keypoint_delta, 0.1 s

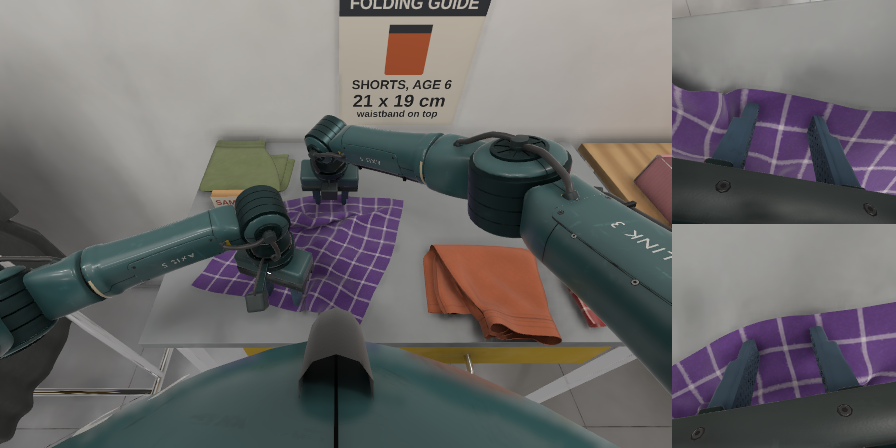R -11 518 512, 1 96 29, 100 0 -2, 47. L -95 520 278, 0 100 0, -95 0 32, 45. Base. Head 0 50. Camera 1313, 0 76 64, 100 0 0

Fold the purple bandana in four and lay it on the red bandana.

R500504501506500498497500498 L500503500504500498496500501 B500500500
